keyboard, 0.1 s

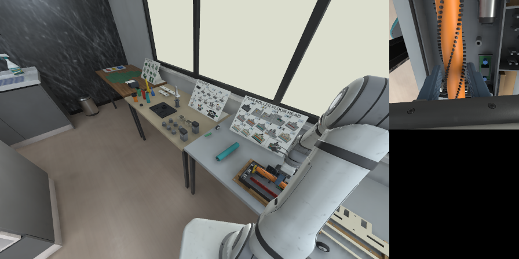R 424 622 322, -15 97 -17, 70 23 67, 36. Base. Camera 735, 0 66 75, 100 0 0

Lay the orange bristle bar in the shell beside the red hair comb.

> f8 x5
